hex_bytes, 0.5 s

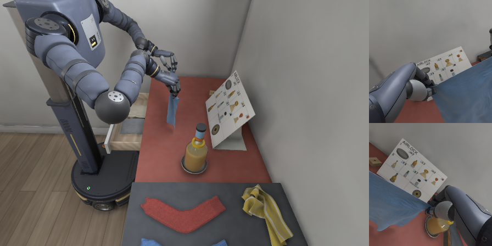R -11 525 755, 20 98 1, 98 -20 5, 0, tips 16 45 125, 22 55 127, 4 50 126, -13 47 122, -28 49 109. L -21 525 977, 46 81 -35, -88 48 -4, 0, tips 14 -40 125, 21 -51 126, 4 -48 125, -13 -47 122, -28 -49 110. Base. Camera 1572, 6 69 72, 100 -8 0

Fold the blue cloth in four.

7FD8129408497EB7FAFFF80080080080080080080080080080080080080080080078684292C7728047C5FFF800800800800800800800800800800800800800800800800800800
